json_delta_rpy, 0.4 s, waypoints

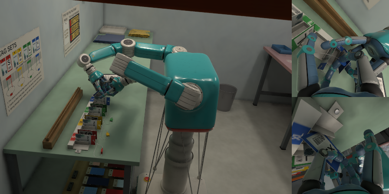R 470 -100 75, -66 23 -72, -75 -7 66, 0, tips 0 -2 108, 76 0 122, 0 8 113, -76 0 122. L 475 -73 82, 82 -2 -57, 57 -3 82, 2, tips 0 7 111, 76 0 121, 0 -8 111, -75 0 122. Base. Camera 227 1302 788, 0 -89 -46, -100 -5 8

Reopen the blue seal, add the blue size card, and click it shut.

{"right": {"position": {"x": -0.5, "y": 5.1, "z": 0.5}, "rotation": {"roll": 0.2, "pitch": 0.0, "yaw": 0.1}, "thumb": {"thumb_x": 0.0, "thumb_y": 11.1, "thumb_z": -8.1}, "index": {"index_x": 0.5, "index_y": 0.0, "index_z": -0.3}, "middle": {"middle_x": 0.0, "middle_y": -27.0, "middle_z": -29.1}, "ring": {"ring_x": 0.1, "ring_y": 0.0, "ring_z": 0.1}}, "left": {"position": {"x": -0.9, "y": -5.0, "z": 0.3}, "rotation": {"roll": -0.1, "pitch": 0.0, "yaw": -0.2}, "grip": 0.00, "thumb": {"thumb_x": 0.0, "thumb_y": -16.6, "thumb_z": -15.5}, "index": {"index_x": 0.7, "index_y": 0.0, "index_z": 0.5}, "middle": {"middle_x": 0.0, "middle_y": 24.0, "middle_z": -26.0}, "ring": {"ring_x": 0.1, "ring_y": 0.0, "ring_z": 0.1}}, "base": {"forward": 0.2, "left": 0.0, "turn_left": 0.0}}
